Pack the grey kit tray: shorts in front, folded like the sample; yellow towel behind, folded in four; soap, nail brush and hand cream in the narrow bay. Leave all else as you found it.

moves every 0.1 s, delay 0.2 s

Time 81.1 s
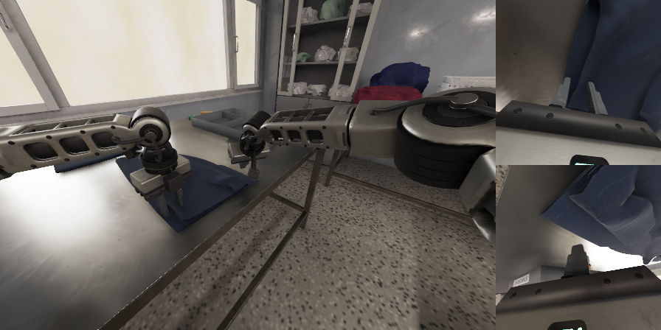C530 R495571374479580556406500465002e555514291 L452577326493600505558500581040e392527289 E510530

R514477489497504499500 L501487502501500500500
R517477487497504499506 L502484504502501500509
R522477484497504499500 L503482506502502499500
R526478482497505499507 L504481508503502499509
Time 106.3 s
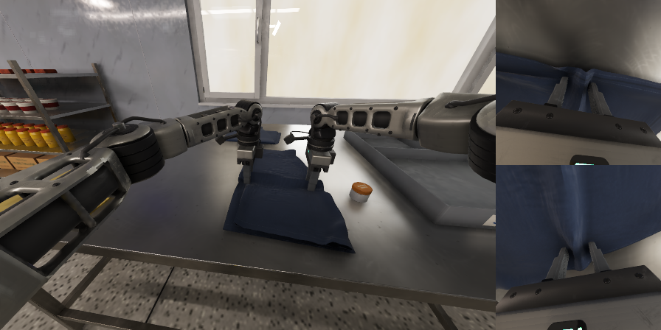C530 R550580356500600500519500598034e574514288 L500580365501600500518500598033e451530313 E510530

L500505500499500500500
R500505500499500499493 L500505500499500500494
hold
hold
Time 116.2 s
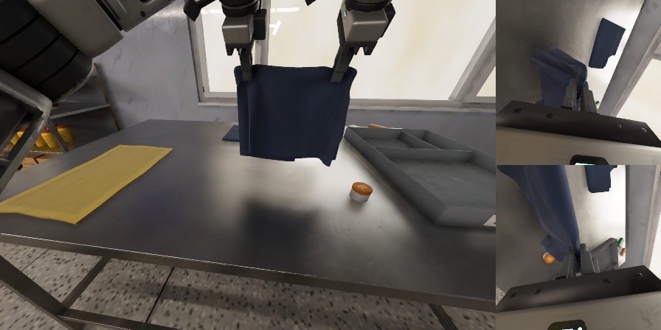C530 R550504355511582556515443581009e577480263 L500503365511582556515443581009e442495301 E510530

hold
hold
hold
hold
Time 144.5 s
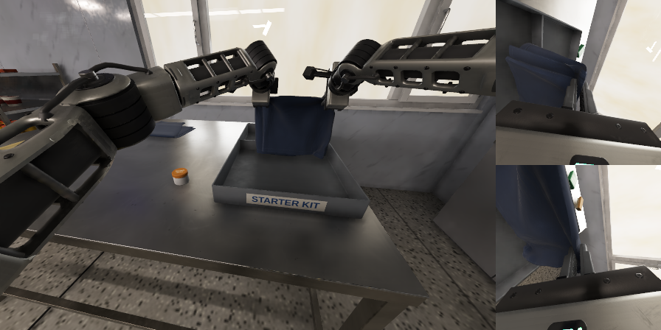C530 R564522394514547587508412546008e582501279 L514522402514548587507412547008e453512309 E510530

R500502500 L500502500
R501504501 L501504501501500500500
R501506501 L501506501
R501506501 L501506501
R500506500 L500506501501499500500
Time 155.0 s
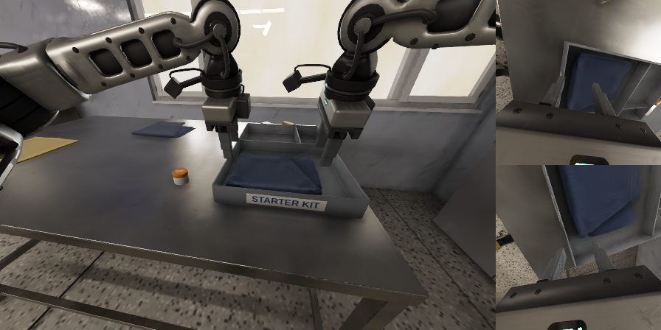C530 R540539329505596527515472595050e591489266 L491539337504596527515472595050e422507303 E510530

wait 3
B500500503
B500500508
B500500514
B500500520
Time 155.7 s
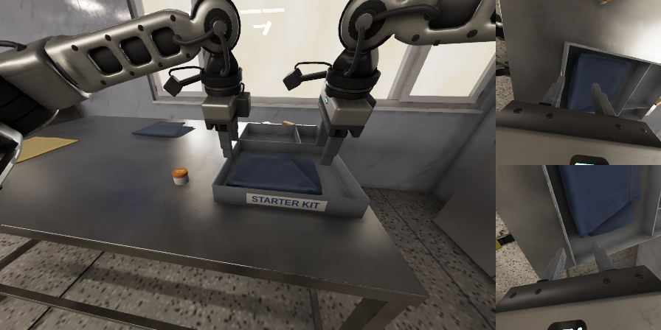C530 R540539329505596527515472595050e591489265 L491539337503596527515472595050e422507303 E510530

B500500525
R499500500 L499499500 B500500531
B500500537
B500500542
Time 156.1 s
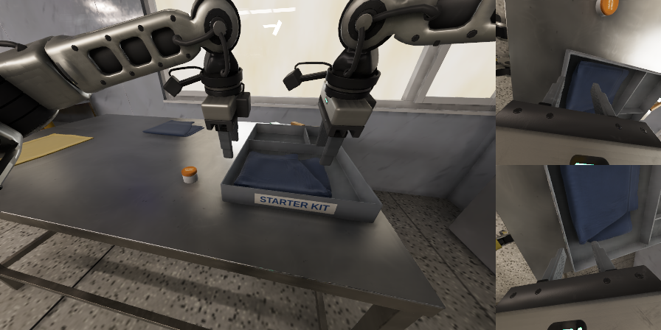C530 R540539329505596527515472595050e590489267 L491539337503596527515472595050e421507302 E510530

L499500500 B500500547
B500500551
B500500556
R499500500 B500500561
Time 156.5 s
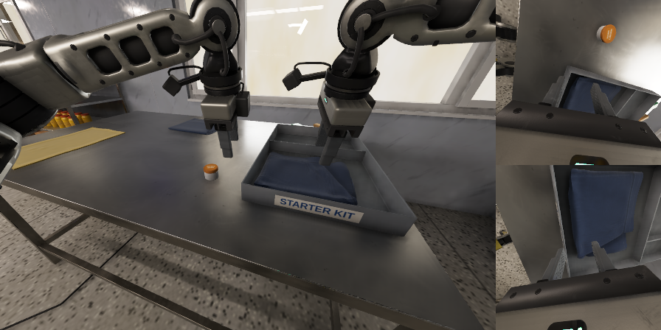C530 R540539329505596527515472595050e590489267 L490539337503596527515472595050e420507301 E510530

B500500565
B500500569
B500500572
B500500576
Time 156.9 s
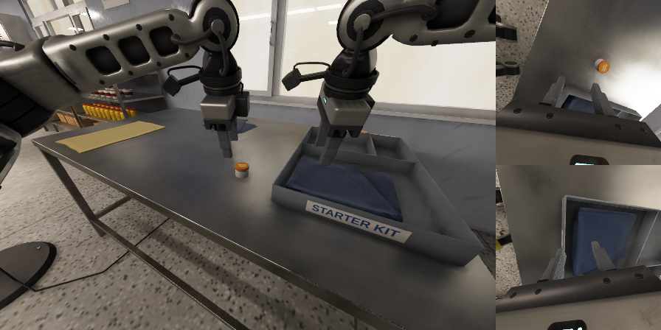C530 R540539329505596527515472595050e589489268 L490539337504596527515472595050e420507301 E510530

B500500578
L499500500 B500500581
R500500501 B500500583
B500500585
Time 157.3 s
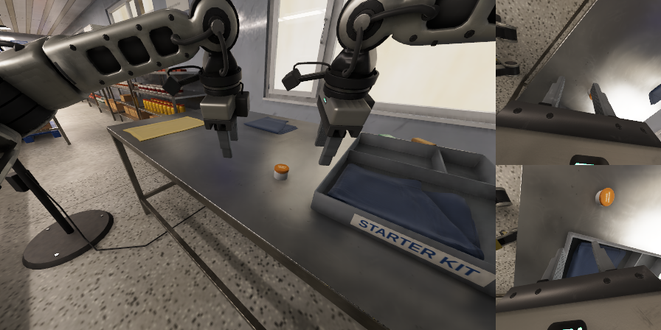C530 R540539329505596527515472595050e590489266 L490539337504596527515472595050e422507303 E510530

B500500586
B500500587
B500500588
B500500588
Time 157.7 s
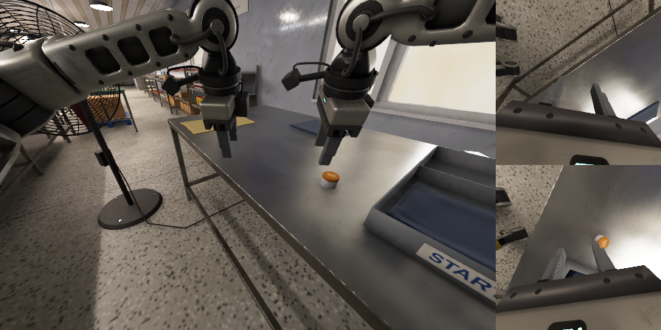C530 R540539329505596527515472595050e589489269 L490539337504596527515472595050e419507300 E510530

B500500588
B500500587
B500500586
B500500585
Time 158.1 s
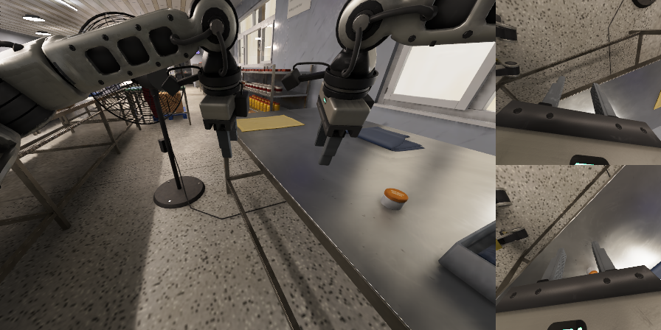C530 R540539329505596527515472595050e590489266 L490539337504596527515472595050e422507303 E510530

B500500583
B500500581
B500500578
B500500576
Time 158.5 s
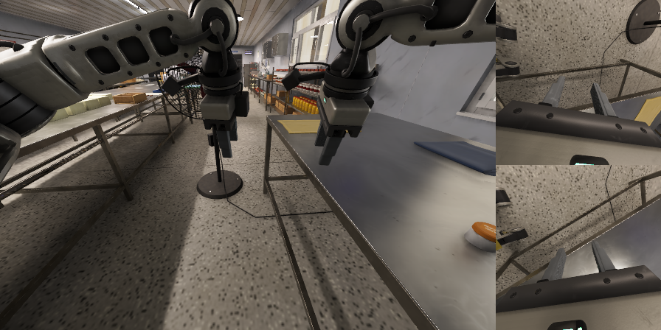C530 R540539329505596527515472595050e590489266 L490539337504596527515472595050e422507303 E510530

B500500572
B500500569
B500500565
L501500500 B500500561
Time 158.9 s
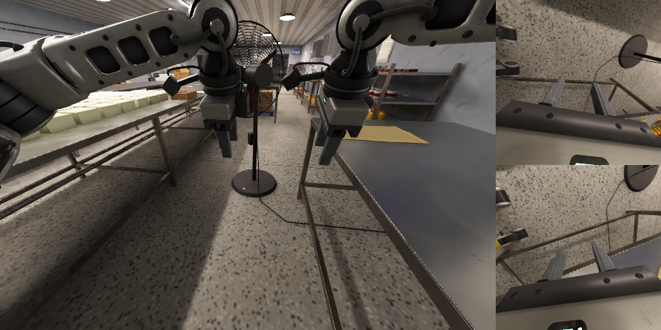C530 R540539329505596527515472595050e590489266 L490539337504596527515472595050e422507303 E510530

B500500557
B500500552
R501500499 B500500547
B500500542
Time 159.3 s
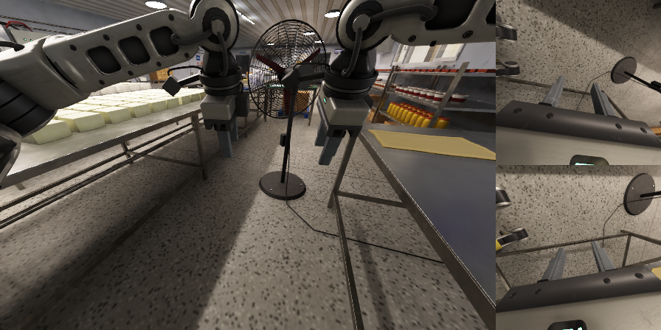C530 R540539329505596527515472595050e589489267 L490539337504596527515472595050e420507301 E510530

B500500537
B500500531
B500500526
L501500500 B500500520
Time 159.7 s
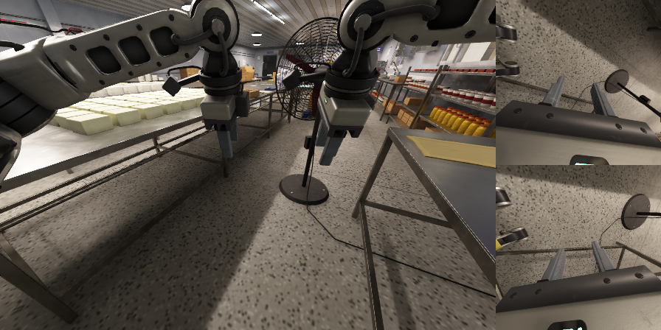C530 R540539329505596527515472595050e591489266 L490539337504596527515472595050e422507303 E510530

B500500514
R501500500 L501500500 B500500508
hold
B504500500
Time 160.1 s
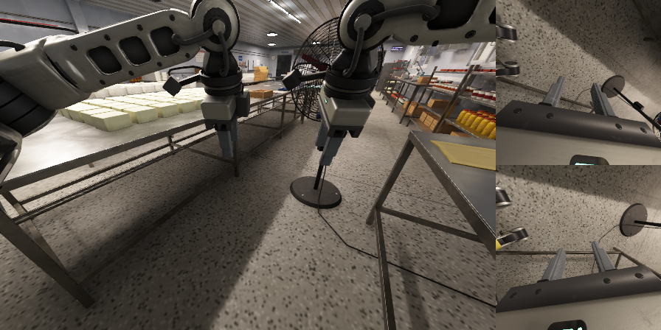C530 R540539329505596527515472595050e591489266 L490539337504596527515472595050e422507303 E510530

B510500500
B518500500
B524500500
B531500500
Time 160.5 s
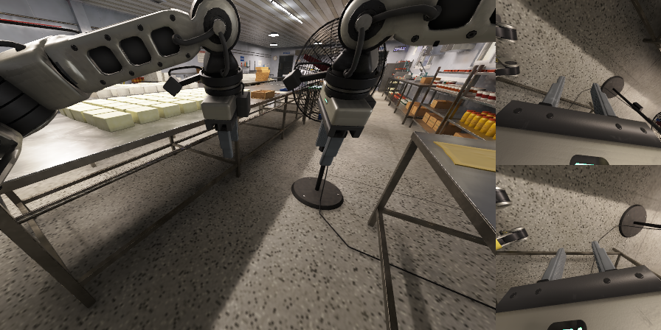C530 R540539329505596527515472595050e591489266 L491539337503596528515472595050e422507303 E510530

B537500500
B542500499
B547500499
B552500499
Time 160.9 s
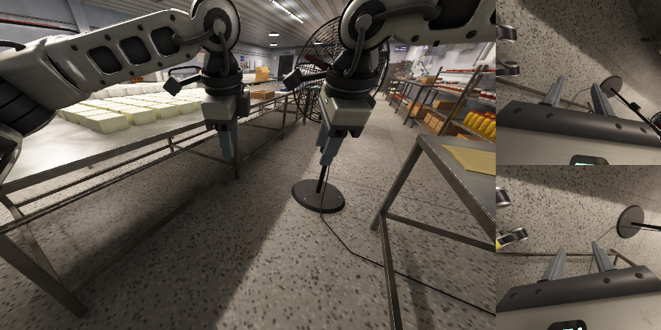C530 R540539329505596527515472595050e591489266 L491539337503596528515472595050e422507303 E510530

B557500499
B561500499
R500500500 B565500499
B568500499
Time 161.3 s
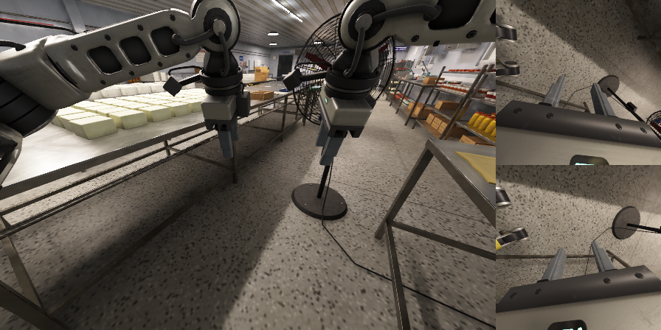C530 R540539329505596527515472595050e591489266 L491539337503596528515472595050e422507303 E510530

B571500499
B573500499
B574500499
B574500499
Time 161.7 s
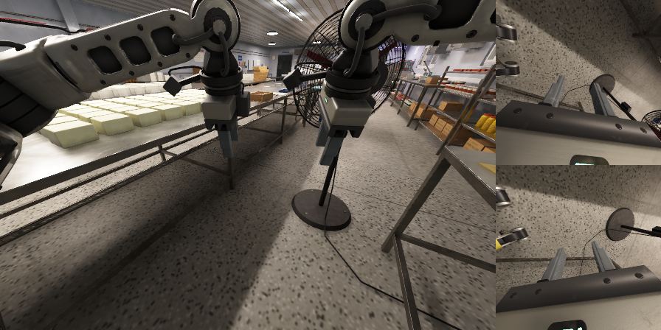C530 R540539329505596527515472595050e591489266 L491539337503596528515472595050e422507303 E510530

B574500499
B574500499
B573500499
B572500500
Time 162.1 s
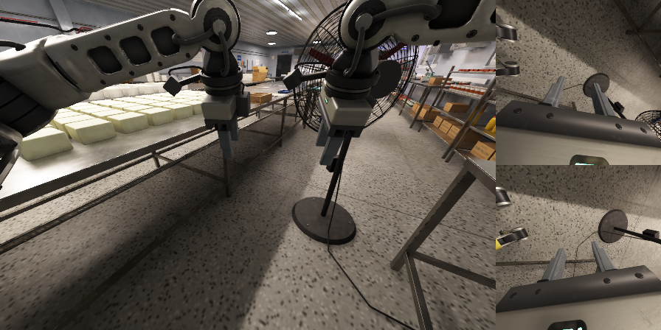C530 R540539329505596527515472595050e591489269 L491539337503596527515472595050e423507307 E510530

B570500500
B567500499
B563500499
B559500499
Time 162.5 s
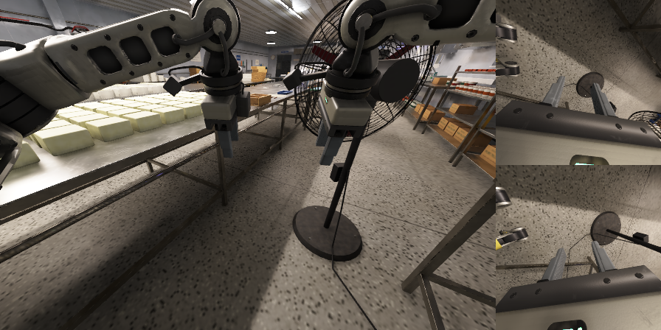C530 R540539329505596527515472595050e591489269 L491539337503596527515472595050e423507306 E510530

B555500499
B550500499
B545500500
B539500500
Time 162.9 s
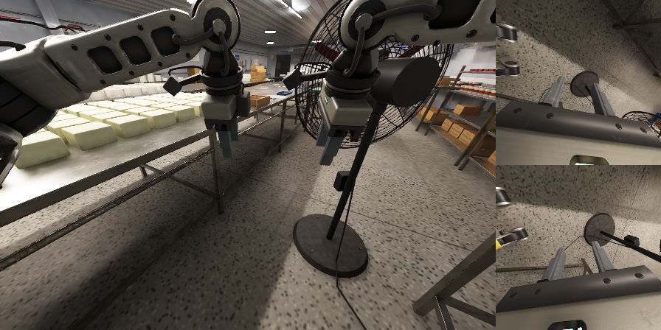C530 R540539329505596527515472595050e591489265 L491539337503596527515472595050e422507303 E510530

B533500499
B527500499
B521500500
B514500500
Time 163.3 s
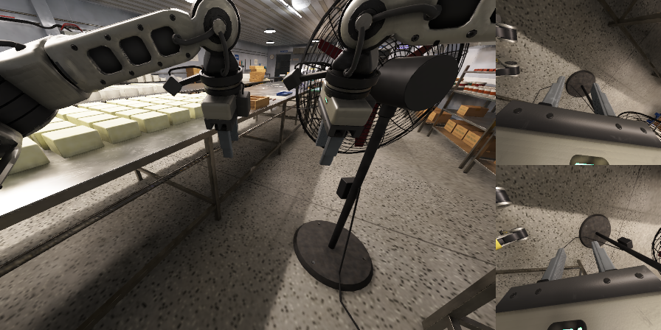C530 R540539329505596527515472595050e591489265 L491539337503596527515472595050e422507303 E510530

B507500500
hold
hold
hold
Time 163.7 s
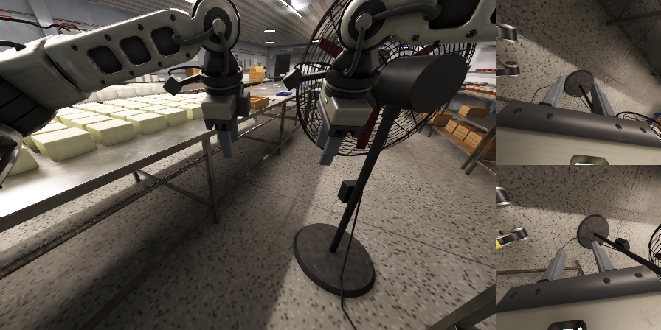C530 R540539329505596527515472595050e591489265 L490539337503596527515472595050e422507303 E510530

hold
hold
B510500500
B525500500
B541500500
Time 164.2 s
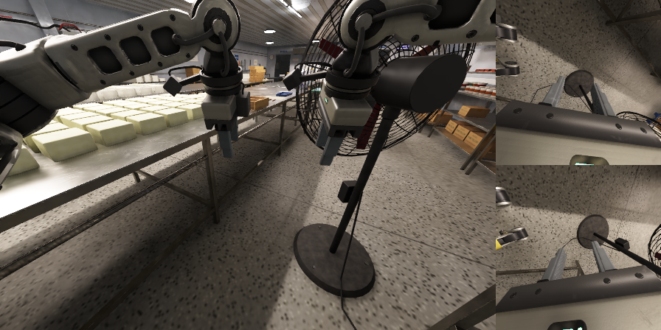C530 R540539329505596527515472595050e591489265 L491539337503596527515472595050e422507303 E510530

B549500501
B549500501
B539500500
B524500500
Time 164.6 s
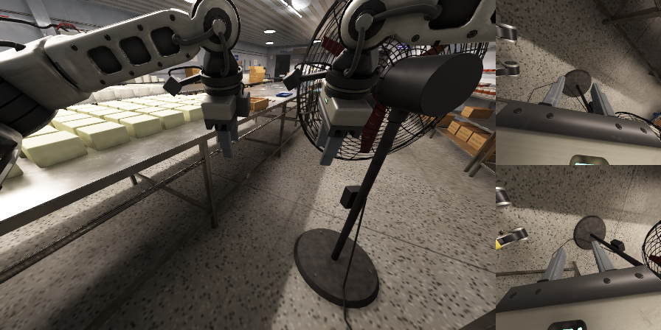C530 R540539329505596527515472595050e591489265 L491539337503596528515472595050e422507303 E510530

B508500499
B500500495
B499500488
B502500481
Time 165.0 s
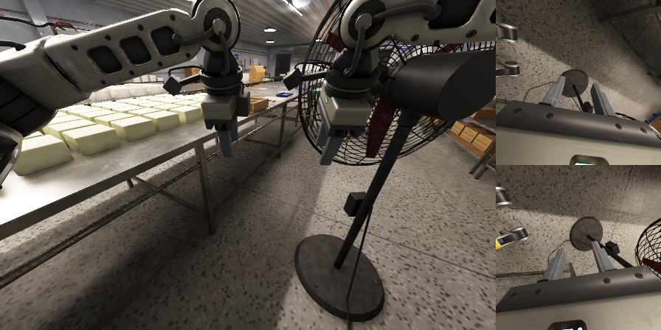C530 R540539329505596527515473595050e591489265 L490539337503596527515473595050e422507302 E510530

B505500474
R501500500 L501500500 B507500467
B508500460
B508500454
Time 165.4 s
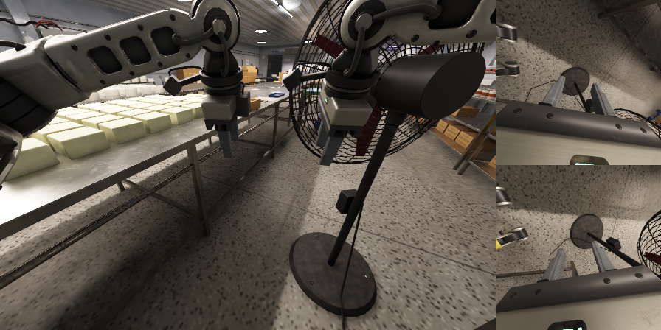C530 R540539329505596527515472595050e592489265 L491539337503596527515472595050e424507304 E510530

B509499449
B510499444
R501500500 B511499438
L501500500 B512500433
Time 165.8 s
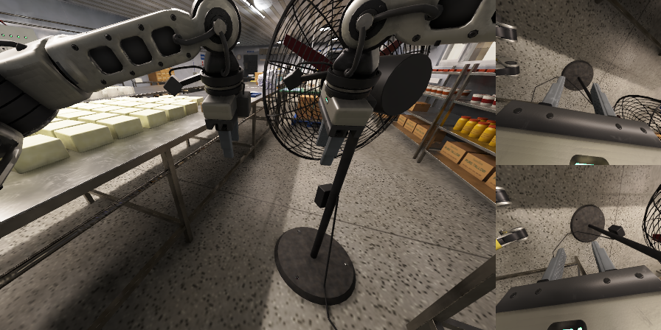C530 R540539329505596527515472595050e591489265 L491539337503596527515472595050e423507303 E510530

B513499429
B513499425
B513499422
B514499419
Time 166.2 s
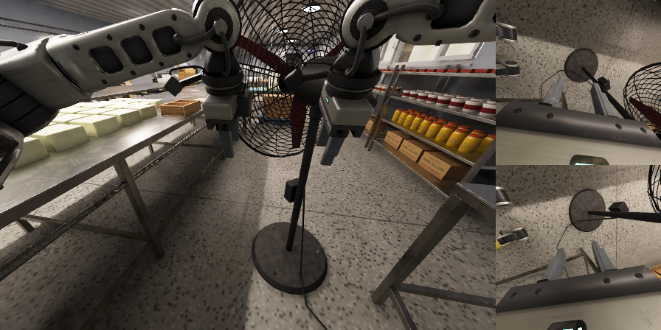C530 R541539329505596527515472595050e593489263 L491539337503596527515472595050e425507306 E510530

B515499417
B515499415
B515499414
R500500499 B515499414
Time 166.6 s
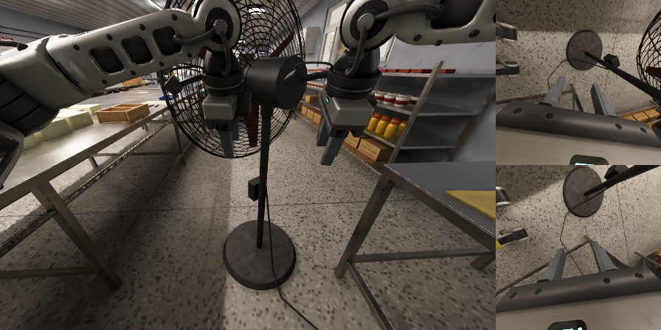C530 R540539329505596527515472595050e591489265 L491539337503596527515472595050e423507303 E510530

B515499414
B515499414
B515499414
B515499416
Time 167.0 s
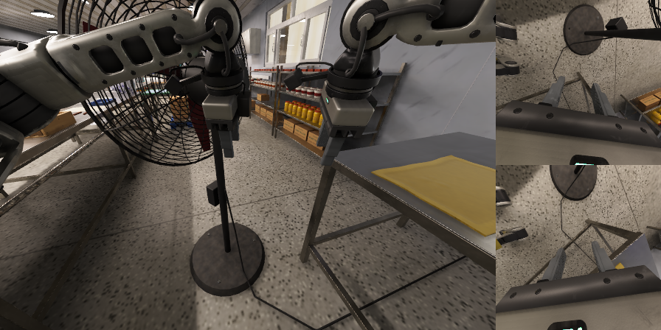C530 R540539329505596527515472595050e593489263 L491539337503596527515472595050e426507306 E510530

B515499419
B514499422
B513499425
B512499428
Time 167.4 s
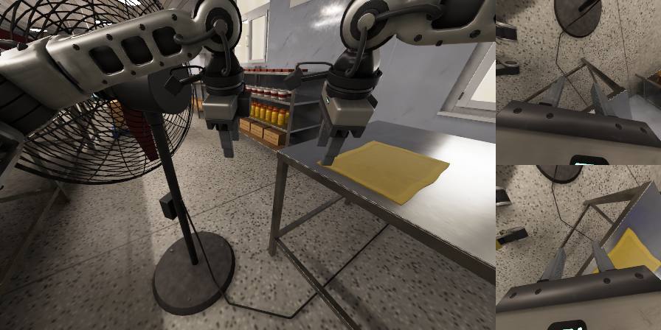C530 R540539329505596527515472595050e593489263 L491539337503596527515472595050e425507306 E510530

B512499433
B511499438
B510499443
B509500448
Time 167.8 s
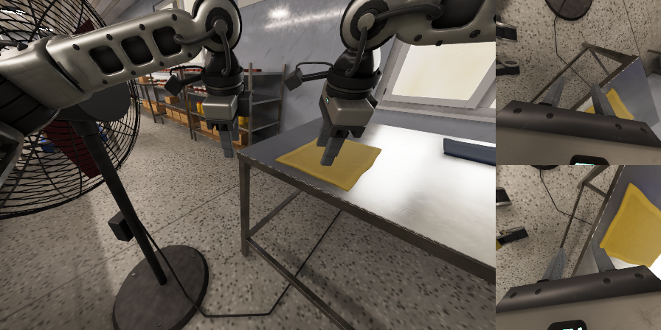C530 R540539329505596527515472595050e591489265 L491539337503596527515472595050e423507303 E510530

B509500453
R499500501 L499500500 B507500459
B506500466
B505500473
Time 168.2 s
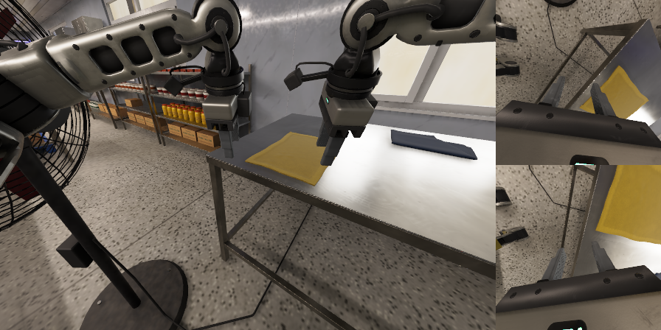C530 R540539329505596527515472595050e592489264 L491539337503596527515472595050e424507304 E510530

L499500500 B504500480
B502500487
R499500500 L499500500 B501500494
B505500498
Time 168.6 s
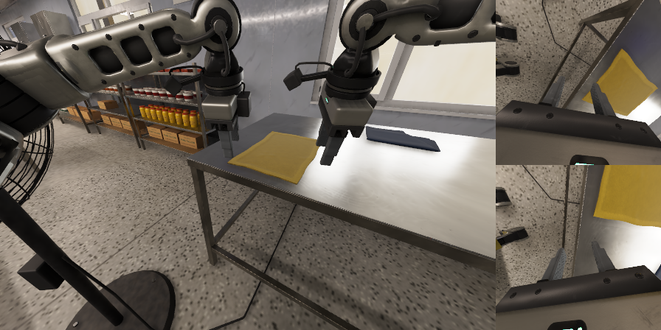C530 R540539329505596527515472595050e591489265 L491539337503596527515472595050e422507303 E510530

R499500500 B515500500
B529500500
B542500501
B553500501
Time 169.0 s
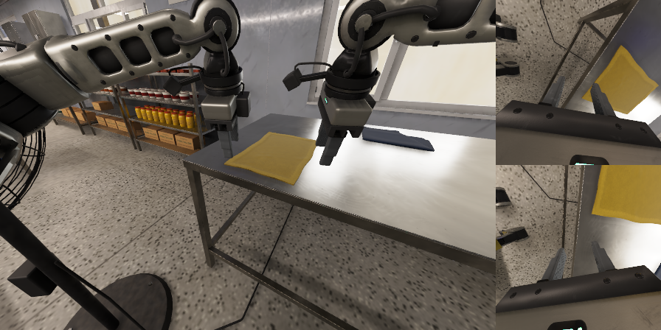C530 R540539329505596528515472595050e591489266 L491539337503596528515472595050e422507303 E510530

B560500501
B563500500
B563500500
B560500500
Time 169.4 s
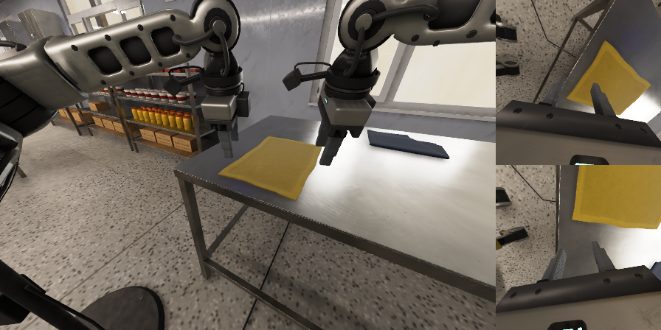C530 R540539329505596527515472595050e591489266 L491539337503596528515472595050e422507303 E510530

B553500501
B544500501
B532500500
B519500500
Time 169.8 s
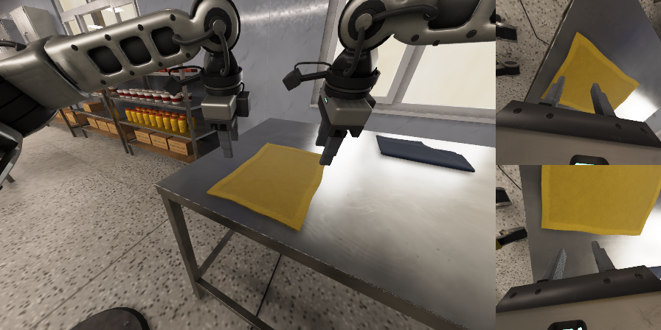C530 R540539329505596527515472595050e591489265 L491539337503596527515473595050e422507302 E510530

B506500497
B500500485
B498500466
R502500500 B500500450
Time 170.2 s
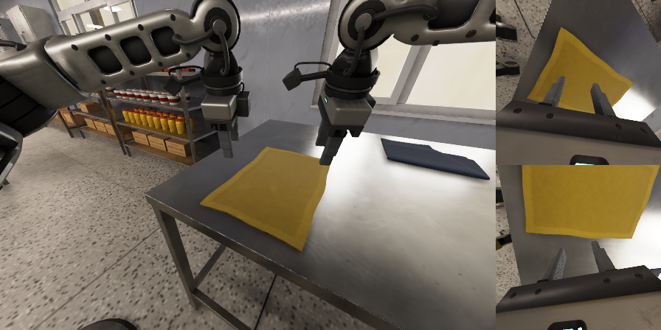C530 R540539329505596527515473595050e591489265 L491539337503596527515473595050e422507303 E510530

L502500500 B500500443
B501500445
B501500455
L499500500 B501500473
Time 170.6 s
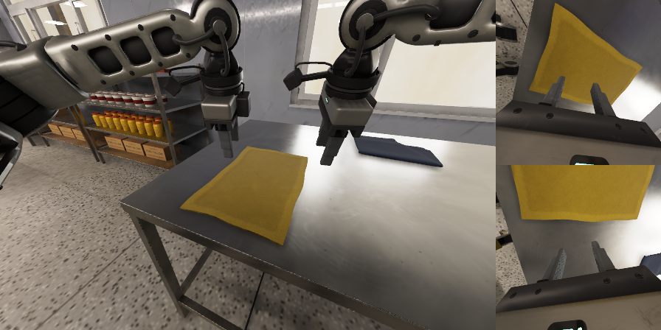C530 R540539329505596527515472595050e591489265 L491539337503596527515472595050e422507303 E510530

hold
R498500500 L498500500
hold
hold
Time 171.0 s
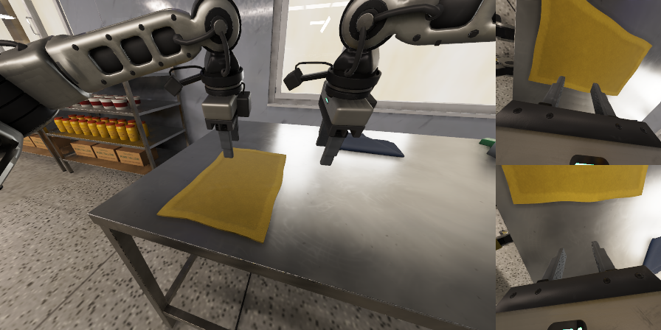C530 R540539329505596527515472595050e591489265 L491539337503596527515472595050e422507303 E510530

hold
R496502504499501500500 L496501506499501500500
R493504509498501501503 L492502512498501500500
R490505513498501501500 L489504517498501500500
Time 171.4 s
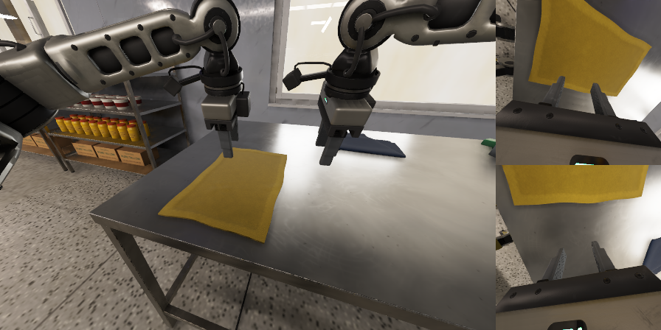C530 R540539329505596527515472595050e591489265 L491539337503596527515472595050e422507303 E510530

R489506514498501502500 L489504518498501501503
R488507514498502502500 L488505519497502501500
R488509515497502502500 L487507520497502501500
R487510516497502502500 L486509521497502501500
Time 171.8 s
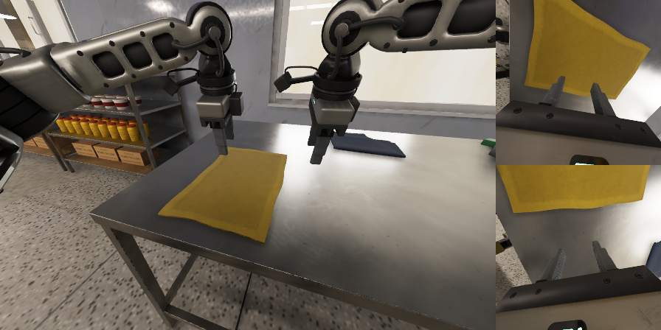C530 R536541334504597524517475595053e586491270 L487540343503597525517475595053e421509303 E510530

R487511517497502502503 L487510521497502501500
R488512516497503502500 L487511521497502500500
R488513516497503502500 L487512521497502500504
R488514515497502502500 L487514520496503501500
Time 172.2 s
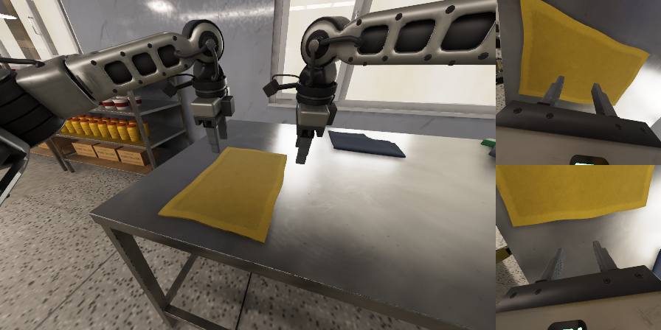C530 R530545341501598519521481596056e577496278 L480544353503598519521481596053e421512305 E510530

R489516515496502503500 L489516519496503501500
R490517514496503503500 L489516518496503501500
R491517513496503502504 L490517517496502501500
R492517512497503502500 L491517515496502501500
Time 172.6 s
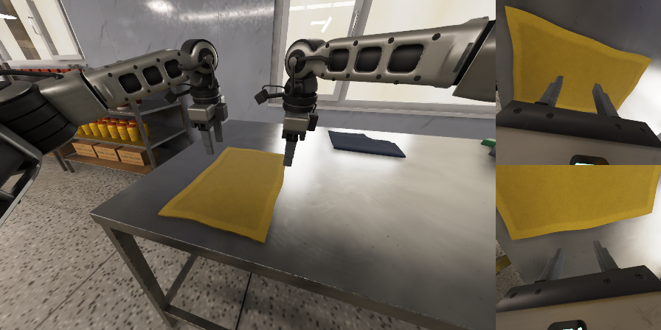C530 R526551347499599514525486596056e571500283 L476549360503599514524486596057e423515306 E510530

R493517511497503502500 L492518514497503501503
R494517510497502502500 L494517513497503501500
R495518508497501502500 L495518511497502501500
R497519507498500502500 L496519509497501501500
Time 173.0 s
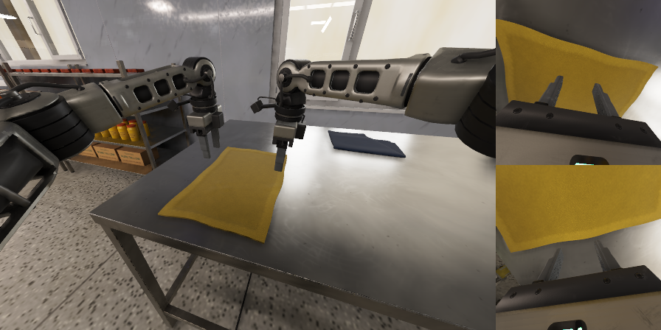C530 R522558352496600509529493595060e565507287 L472557367502600508528492596058e426518308 E510530

R497519507499500501500 L496520508
R497519507499500501500 L497520507498500500500
R497519506499500501500 L497521506
R499518504499500501500 L498521505499500501500
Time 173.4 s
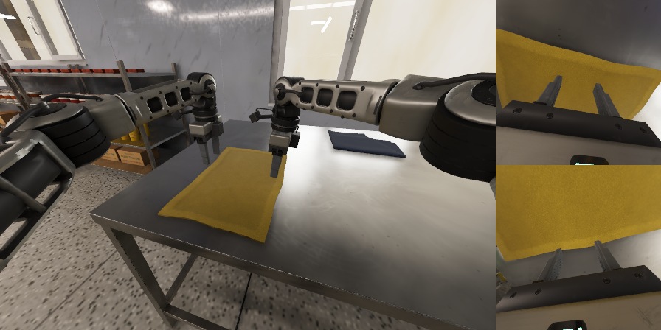C530 R521567356494600505530497595060e559515290 L469566372501600503530496595060e431523310 E510530

R499517503499500501500 L498519504499500501500
R499515503499500501500 L499517503
R500513502 L499515503499500500500
R500507501 L500509502
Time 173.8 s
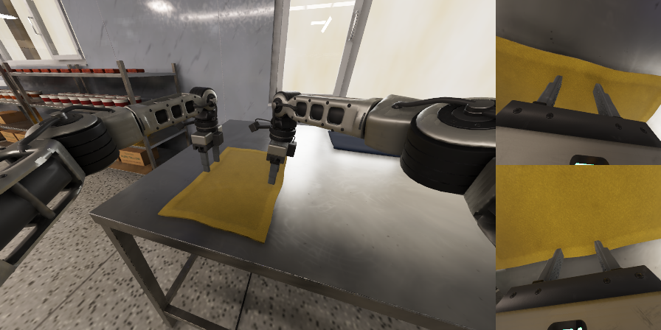C530 R520574357492600504530499595060e558518292 L469573373500600501530499595060e432526311 E510530

hold
R500500500
hold
hold
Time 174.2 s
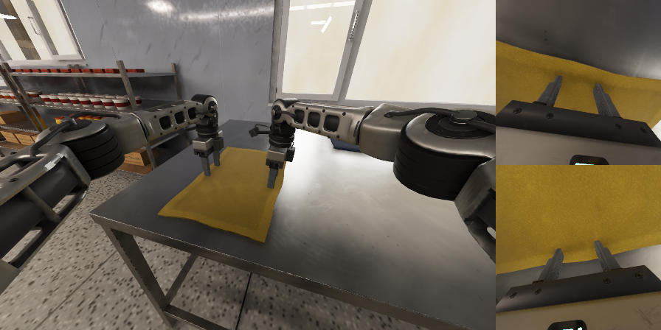C530 R520577358492600503530499595060e558521292 L469577374500600500530500595060e433528311 E510530

R500501500 L500501500
R500502500 L500503500
R500503500 L500504500
R500503500 L500503499
R500502500 L500503499
